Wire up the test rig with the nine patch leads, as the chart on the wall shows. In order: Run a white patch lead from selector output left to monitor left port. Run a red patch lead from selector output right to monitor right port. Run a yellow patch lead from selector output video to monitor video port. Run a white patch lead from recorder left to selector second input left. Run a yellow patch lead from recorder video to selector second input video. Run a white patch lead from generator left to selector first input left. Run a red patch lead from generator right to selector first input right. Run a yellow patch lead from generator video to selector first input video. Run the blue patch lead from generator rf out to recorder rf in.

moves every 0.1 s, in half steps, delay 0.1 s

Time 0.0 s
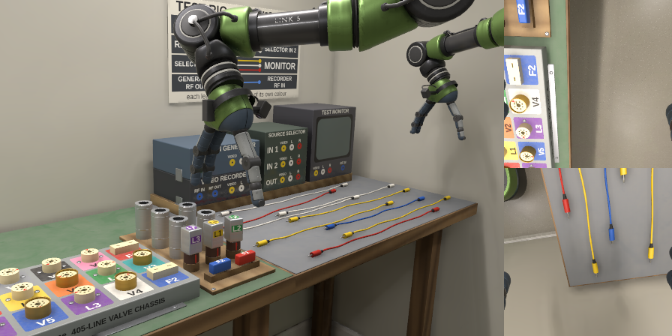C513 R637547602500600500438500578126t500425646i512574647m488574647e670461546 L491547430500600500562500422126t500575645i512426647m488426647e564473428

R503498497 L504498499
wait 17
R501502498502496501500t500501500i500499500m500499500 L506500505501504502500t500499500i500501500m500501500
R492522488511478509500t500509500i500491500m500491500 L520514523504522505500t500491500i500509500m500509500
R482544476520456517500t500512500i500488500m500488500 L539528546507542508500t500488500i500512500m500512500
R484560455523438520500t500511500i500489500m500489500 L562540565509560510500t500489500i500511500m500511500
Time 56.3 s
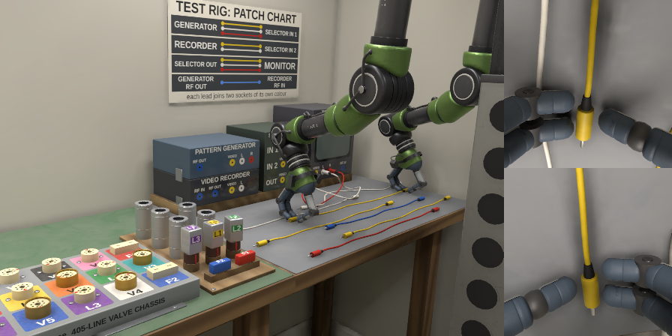C513 R631604640503600509436495577017t500484627i512518630m488517631e650513578 L531604557491600500564506423017t500516627i512482630m488483630e567513505

Rt500497504 Lt500502502i500501500m500501500
Rt500497505 Lt500499501i500503499m500503499
Rt500501503i500495501m500495500 Lt500495499i500505498m500506498
Rt500502503 L499512502t500491497i500509497m500508496
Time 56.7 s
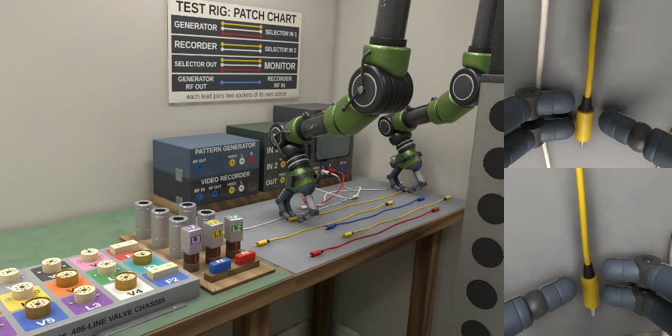C513 R631604640503600508436496577016t500484627i512517630m488517631e650513578 L531604557492600499564505423014t500515626i512484629m488485630e567513505

Rm500494500 Lt500491496i500508497m500508496
Rt500502503i500495501m500494500 Lt500493497i500507498m500507497
Rm500494499 Lt500494498i500506499
Rt500498502i500495500m500499499
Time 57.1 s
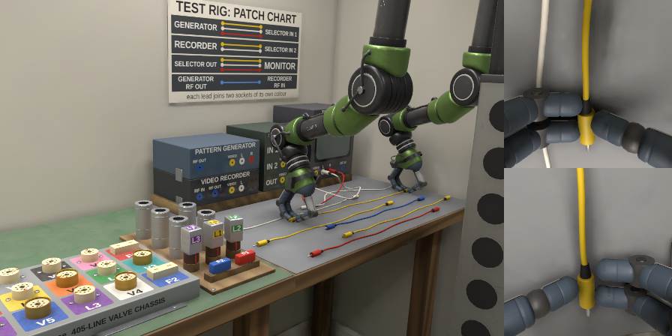C513 R631604640503600508436496577009t500485627i512513630m488510631e650513578 L531605557491600500564506424005t500511624i512488627m488489628e567513505

Rt500497502i500495500 Li500506499
Ri500495500 Lt500494498m500507497
Rt500497503
Rt500497503i500496501
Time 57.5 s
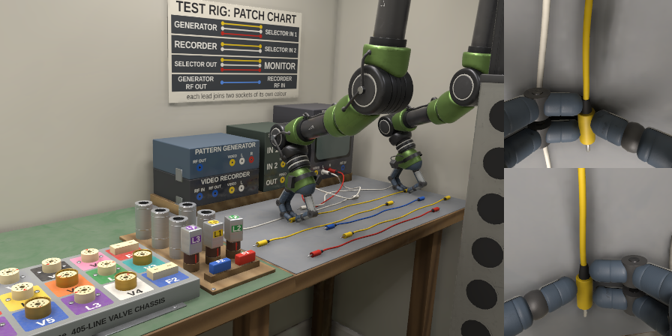C513 R631604640503600508436496577009t500483627i512509630m488510630e650513578 L531605557491600500564506424005t500511624i512488627m488489628e567513505

Rt500497503i500496501
Rt500497503i500496501
Rt500500501i500499499m500498499
Rt500505499i500496498m500495498
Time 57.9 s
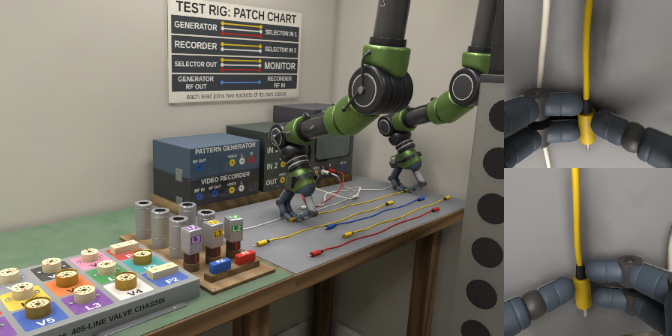C513 R631604641503600508436495577009t500482627i512507630m488510630e650513578 L531605557491600500564506424005t500511624i512488627m488489628e567513505

Rt500510496i500493496m500491496
Rt500510496i500492496m500492495
Rm500493496
Rm500493496
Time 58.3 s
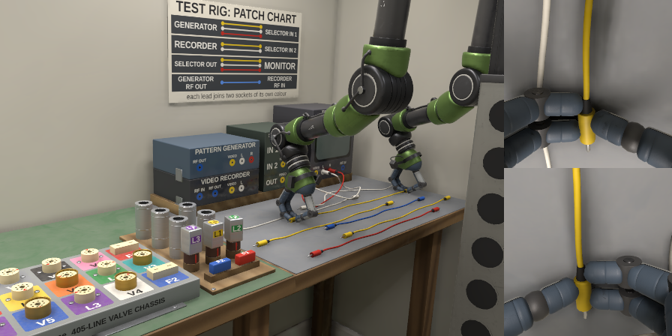C513 R631605641503600508436495577004t500485625i512506628m488507629e650513578 L531605557491600500564506424005t500511624i512488627m488489628e567513505

R499504498 L500500500
R501490496 L504488499
R501480496 L506478498
R500472494 L506472500t500492497i500507498m500508497
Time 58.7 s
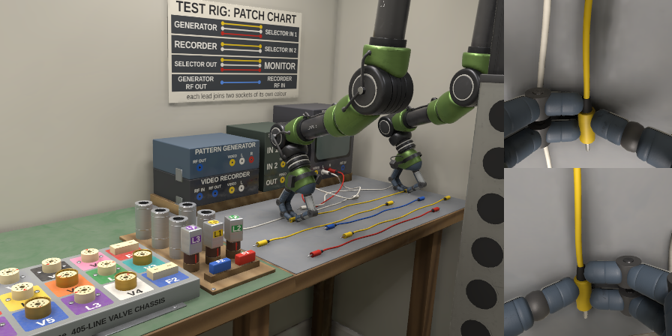C513 R631604640503600508436495577004t500485625i512506629m488507629e651513577 L531604557491600500564505424005t500511625i512488628m488489629e567513505

R498464494507500502500 L508464500507500504500
R495454491516500505500t500509496i500492496m500492496 L511456496519500513500
R495456491521500506500 L511456496524500516500t500492496i500508496m500509495
R496470493516500505500 L510470497519502513500
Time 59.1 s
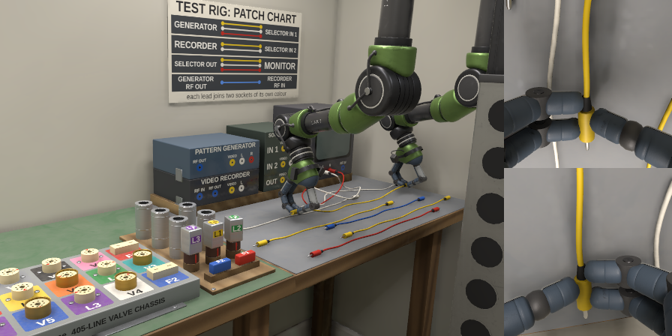C513 R630597640501599515436489576004t500486626i512506629m488508630e654513571 L532597558486599507564514424004t500510626i512489629m488488630e572513497

R499486496
hold
hold
L500500500
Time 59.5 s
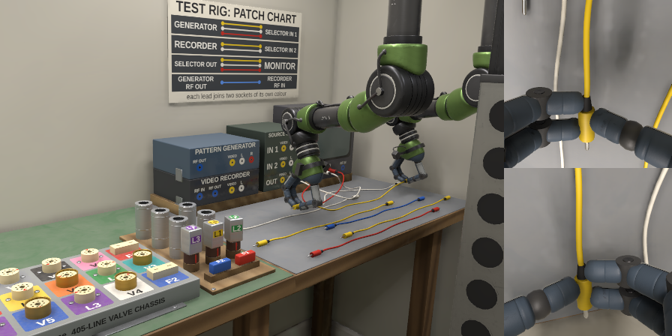C513 R630595640500598519436485576004t500486626i512506629m488508630e655513568 L533595558483598511563519424004t500510626i512489629m488488630e574513494

hold
hold
hold
R501500496 L501500496
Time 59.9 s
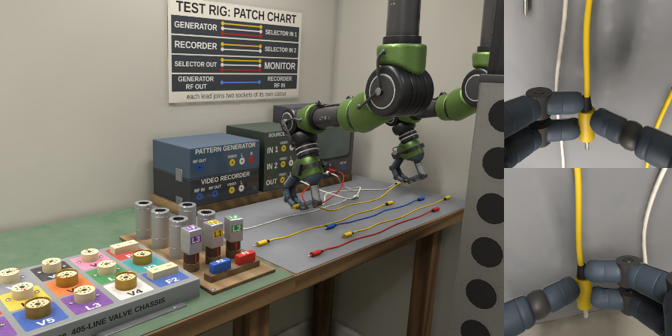C513 R630595640500598519436485576004t500486626i512506629m488508630e655513568 L533595558483598511563519424004t500510626i512489629m488488630e574513494

L501500498
R501500498 L501500498
hold
hold
R473490485502476499500 L509490516506522500500
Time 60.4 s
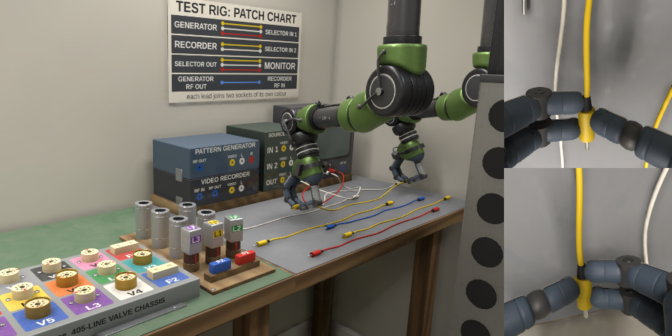C513 R630595639500598519436485576004t500486626i512506630m488508630e655513568 L533595558483598511563519424004t500510626i512489629m488488630e574513494

R444480473505450496500 L516480533511548501500
R422472463505432494500 L521472548515568502500
R414470459502424493500 L524470551515574502500
R412468460503424495500 L523470554515574502500
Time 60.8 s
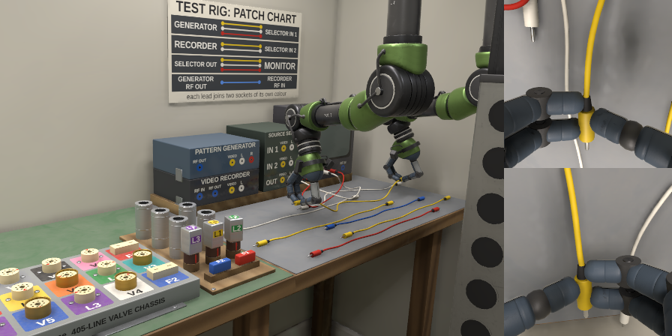C513 R621592635497598520418486556004t500486626i512506629m488508630e658513567 L535592563487597521541524412004t500510626i512489629m488488630e574513493

R412470460505424496500 L523470554515574502500
R413470462505424494500 L523470554515576502500
R413472462502424493500 L521472554515576502500
R410476467496424489500 L520476557515574502500
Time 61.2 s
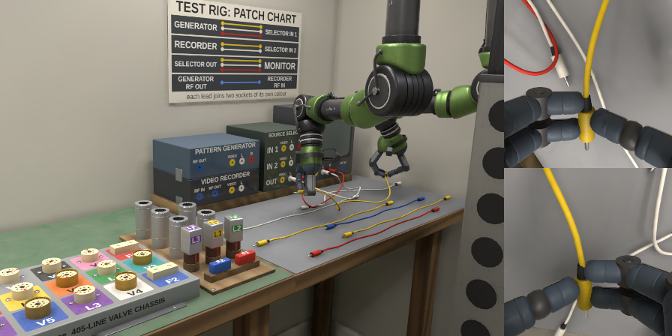C513 R606587629492598520402489515004t500486626i512506629m488508630e659513569 L539587573498595532501532405004t500510626i512489629m488488630e573513493

R407480470493426485500 L516482558515574502500
R405490477491426484500 L511492564515572502500
R401498484491426484500 L504500568515572502500
R393510493493426485500 L496512576517574501500
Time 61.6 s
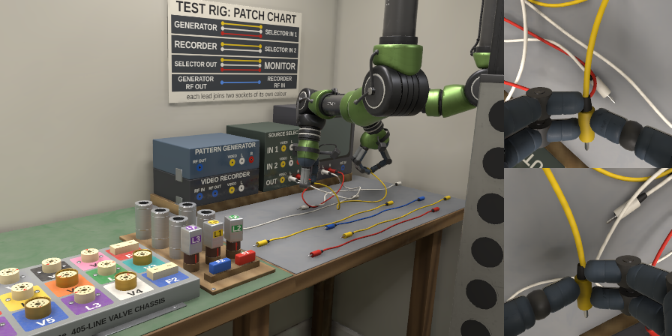C513 R591585625493599512404497472004t500486626i512506629m488508630e652513575 L542585583513592538462540417004t500510626i512489629m488488630e571513498

R389520501495428489500 L489520581515572502500
R396524509498438492500 L482524579513562502500
R410524519499452496500 L476524572511548503500
R428522531499470498500 L467522562507530502500
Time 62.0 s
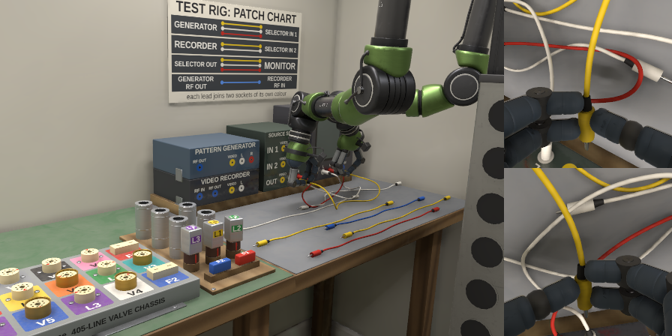C513 R573588625496600507422502438004t500486626i512506629m488508630e638512580 L540588597527589537433546441004t500510626i512489629m488488630e567513509

R445520538 L464520553
R468514531 L471514534
hold
hold
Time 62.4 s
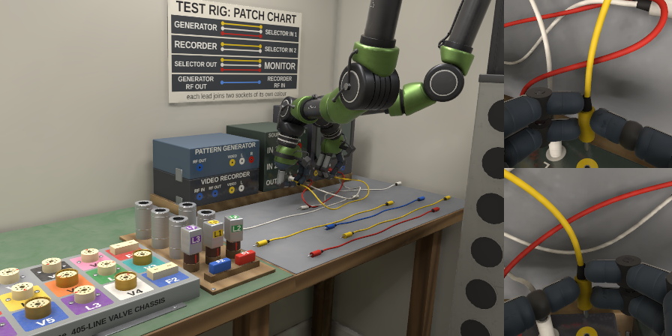C513 R564591630496600506428502430004t500486626i512506629m488508630e630510584 L535591605531588536428546449004t500510626i512489629m488488630e563511517

hold
hold
hold
R494500508 L497500509
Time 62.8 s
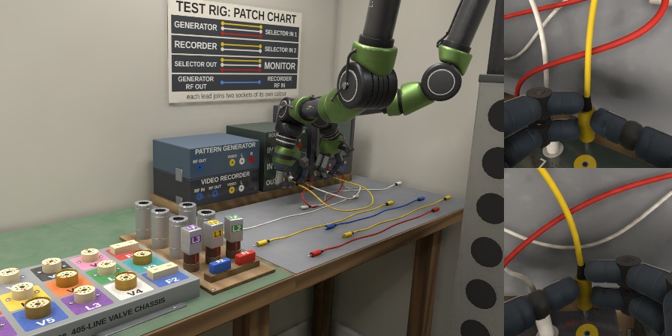C513 R564591631496600507428502430004t500486626i512506629m488508630e630510584 L535591605530588537428546449004t500510626i512489629m488488630e563511517

R486500517 L493500517
R483500520 L487498521
R485500519 L488500516
R488500514 L488498514
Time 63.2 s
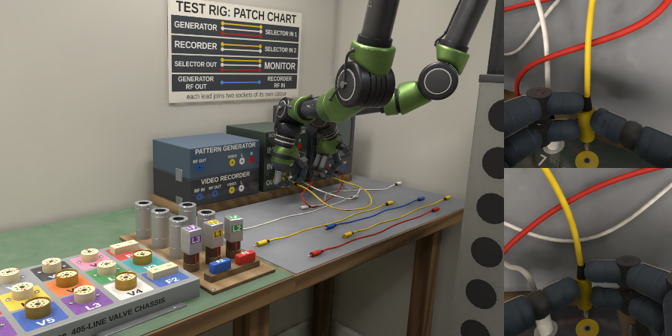C513 R562592633496600507428502431004t500486626i512506630m488508630e626509586 L533592608530588537428546449004t500510626i512489629m488488630e562511520

R490498509 L492498509
R492498507 L492498509
R494496506 L494496508
L495498506
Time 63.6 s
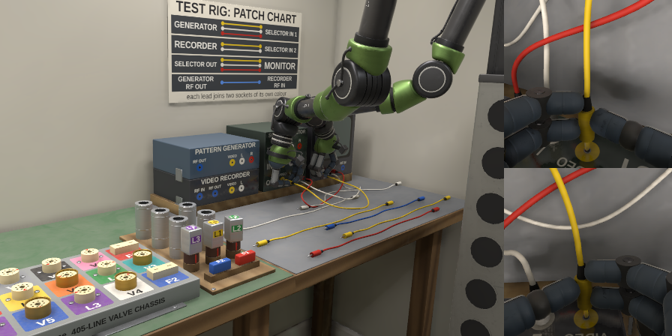C513 R560592635496600507428502430004t500486626i512506630m488508630e624508587 L531592610530588537428546449004t500510626i512489629m488489630e561510522

R497498503
hold
hold
hold
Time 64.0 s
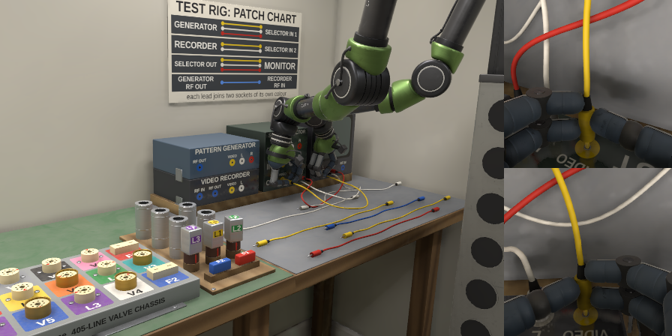C513 R560592635496600507428502431004t500486626i512506630m488508630e624508587 L531592610530588537428546449004t500510626i512489629m488489630e560510523

R495496506 L495496506
R492496509 L492496509
R489496512 L489496512
L489496512
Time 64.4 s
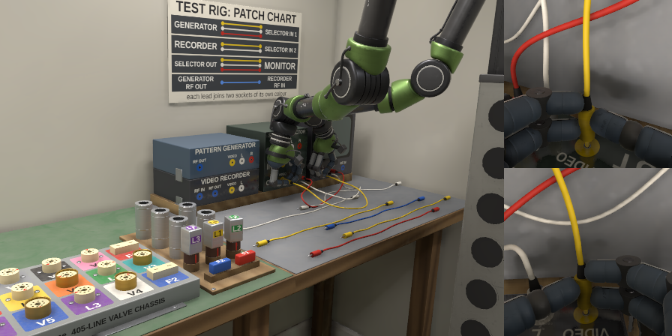C513 R559591636496600507428502430004t500486626i512506630m488508630e623508587 L531591610530588536428546449004t500510626i512489629m488489630e560510523

L492496509
R497498503 L499496504
R498496501 L499496502
hold
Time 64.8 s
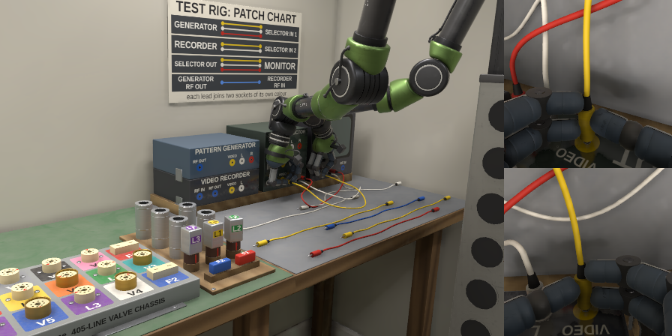C513 R559591636496600507428502431004t500486626i512506630m488508630e623508588 L530591611530588537428546449004t500510626i512489629m488489630e560510524

L499498502
hold
hold
Rt500508497i500493496 Lt500492496i500507497m500508496
Rt500504500i500500499m500499498 Lt500498500i500502499m500503498
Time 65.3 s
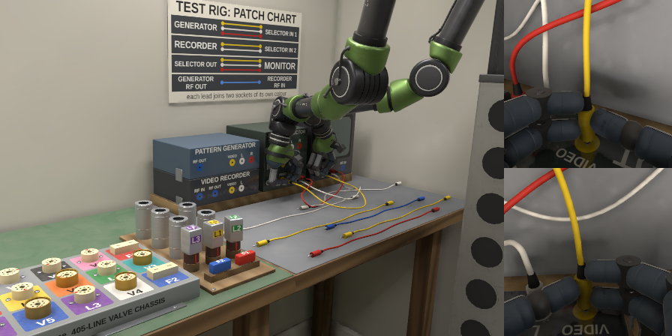C513 R559591636496600507428502431004t500485626i512506630m488508630e623508588 L530591611530588536428546449004t500510626i512489629m488489630e560510524

Rt500499502i500508500m500506500 Lt500505503i500497501m500497500
Rt500497503i500510501m500509501 Lt500507503i500495501m500495500
Ri500510501m500508501 Lt500507503i500495501m500495501
Rt500497502i500506501 Lt500506502
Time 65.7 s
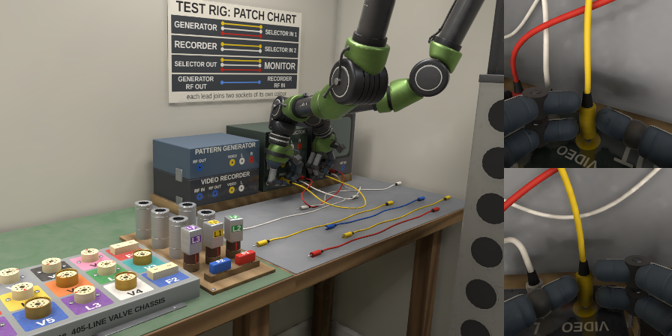C513 R558591637496600507428502431015t500483629i512515630m488515631e623508588 L530591611530588537428546449014t500516629i512485630m488485630e560509524

Rt500498501i500502500m500502500 Lt500502500m500499500
L503498497
R505500496505496503500t500500499 L505498496503498503500
R511500496511492507500 L508500493508490506500t500499500
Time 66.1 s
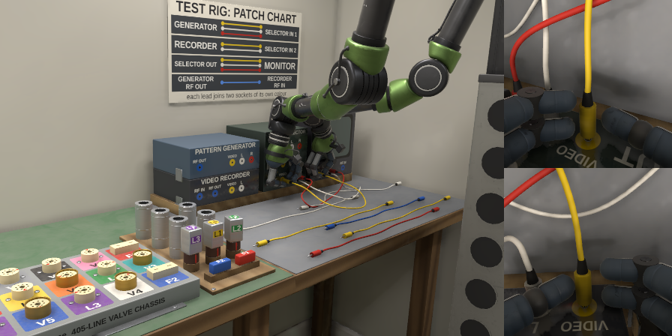C513 R558591637496600507428502430018t500481630i512517631m488517631e623508587 L530591611530588537428546449018t500518629i512483631m488484630e560510524

R513502496513490509500t500501500 L508500493511488507500
R511500496509492508500 L508500493508490506500
hold
hold
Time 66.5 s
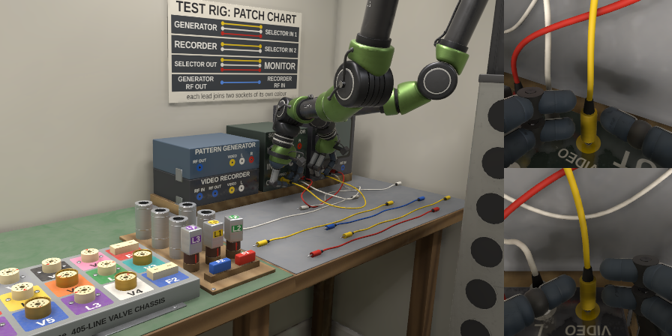C513 R560591636491599512431503427017t500483630i512517631m488517631e628509585 L531591611525587542429546447017t500518629i512483631m488484630e562511520

hold
hold
Rt500499500
L500498500
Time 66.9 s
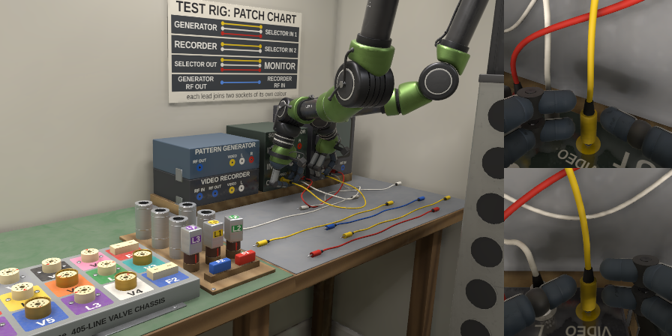C513 R560591636491599512432503427017t500483629i512517631m488517631e628510585 L531591611525587543429546447017t500518629i512483631m488484630e562511519

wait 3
Rt500504500i500496500m500496500 L502500499t500496500i500504500m500504500
Rt500505500i500495500m500495500 Lt500495500i500505500m500505500
Ri500495500m500495500 Lt500495500i500505500
Rt500505500i500495500m500495500 Lt500500499i500505500m500505500
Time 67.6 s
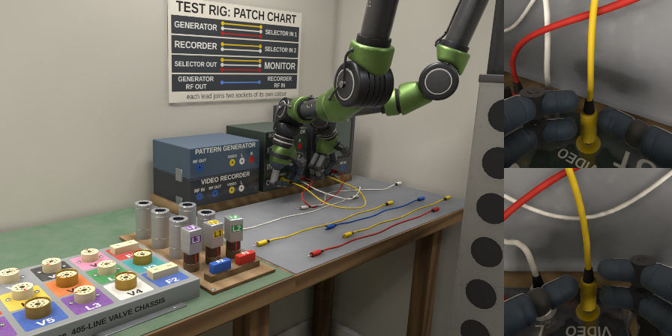C513 R560591637491599512432503427012t500485629i512514631m488514631e628510585 L531591611525587543429546447012t500515630i512486631m488486630e562511520

Rt500499500i500495500m500498500 Lt500501500i500505500m500500501
Rt500501500i500499500 Li500505500
Rt500509494i500493496m500493496 Lt500496498i500502498m500503498
Rt500518488i500488492m500487492 Lt500487492i500508495m500510495
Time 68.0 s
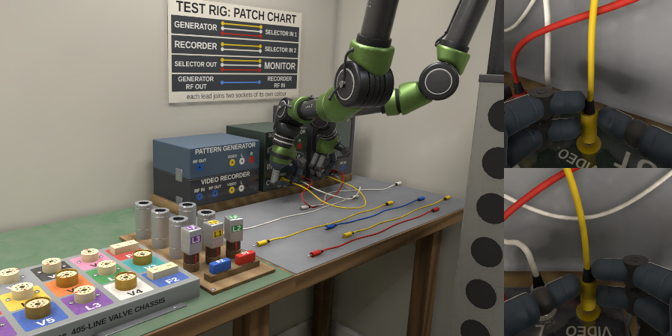C513 R560591636491599512432503427008t500486630i512511631m488512631e629510585 L531591611525587543429546447009t500515630i512490631m488488631e562511520

Rt500522482i500484489m500483489 Lt500480485i500514490m500516490
Rt500520484 Lt500479484i500516490m500517490
R500498500 L500498500
R495498504497500497500 L497498503498500499500t500482487
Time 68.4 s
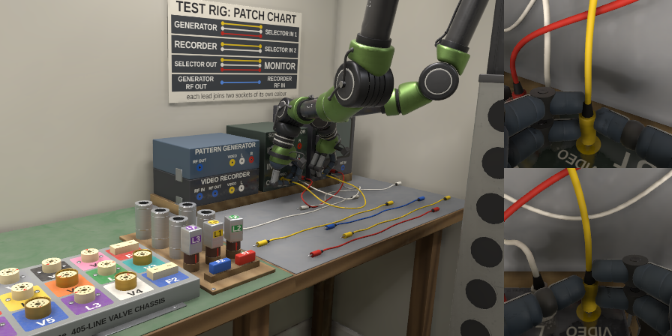C513 R560592637491599512432503427004t500490627i512510630m488511630e629510585 L531592611525587543429546447004t500511627i512491630m488490630e562511520

R490498509494500495500 L492498509494500495500
R486496515 L486496515
R479496521 L479496521
R476496524 L476494524
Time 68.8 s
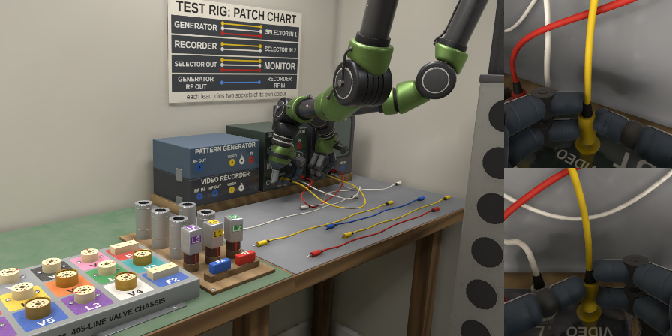C513 R560592637493599510432502427003t500490627i512511630m488511630e625508586 L531592611526588540430546446003t500511626i512491630m488489630e560510523

R474496525 L475494527500500500500
R477498522 L477496528
R481500519 L479496525
R486498510 L487496519
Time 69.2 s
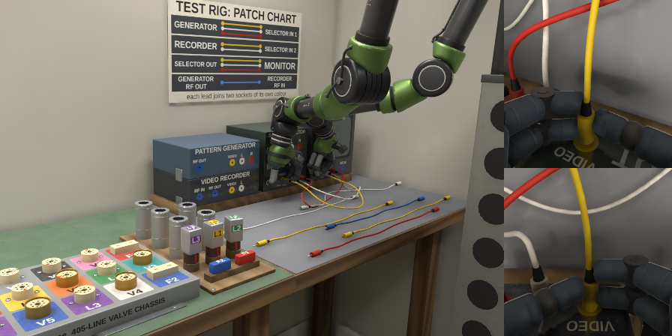C513 R559592638494599509432502427003t500490627i512511630m488511630e624508587 L530592611527588539430546445003t500510626i512491630m488489630e560509524

R494498502 L497496505
R499498496 L504494499
R502498493 L507496496
R502498493 L507496496
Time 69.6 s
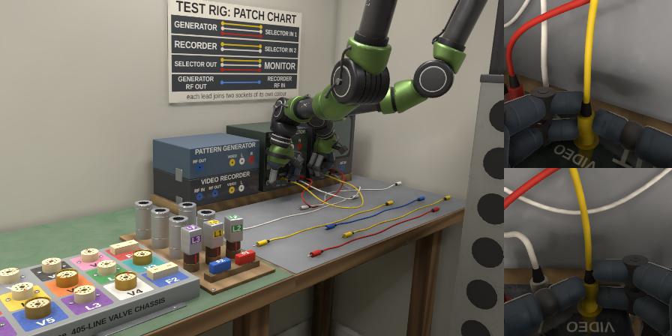C513 R559592638493599510432502427003t500490626i512510630m488511630e626509586 L530592612526588540430546446003t500510626i512491631m488489630e560510523

hold
hold
hold
Rt500516489i500486492m500485491 Lt500485490i500514490m500515490
